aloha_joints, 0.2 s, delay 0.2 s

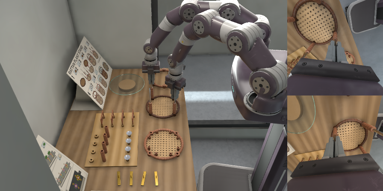R joints 1 59 20 64 0 37 -99, 552 -197 137, 0 0 -100, -99 -15 0, 7. L joints -38 50 25 77 0 27 99, 406 -85 137, 0 0 -100, -87 49 0, 7. Torso joints 817. Base. Camera 302 963 1010, 19 -75 -63, -98 -21 -5
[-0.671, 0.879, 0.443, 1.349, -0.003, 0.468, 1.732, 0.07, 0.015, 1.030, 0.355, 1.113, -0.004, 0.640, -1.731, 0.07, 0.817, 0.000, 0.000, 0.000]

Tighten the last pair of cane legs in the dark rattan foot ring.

[-0.671, 0.879, 0.448, 1.344, -0.002, 0.469, 0.769, 0.00, 0.015, 1.032, 0.357, 1.105, -0.003, 0.647, -0.773, 0.00, 0.817, 0.000, 0.000, 0.000]
